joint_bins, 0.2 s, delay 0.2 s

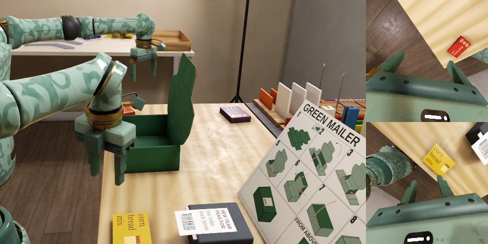R joints 124 78 -110 124 131 -103 28, 401 -338 153, 0 9 -100, 77 -64 -5, 50. L joints 97 50 -81 55 122 -114 -11, 598 475 127, -1 1 -100, -79 -61 0, 110. Torso joints 257. Base. Camera 377 -989 542, 24 89 -39, 97 -25 4

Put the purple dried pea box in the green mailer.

128 129 128 128 128 128 128 116 128 129 128 129 128 128 129 254 128 136 147 116
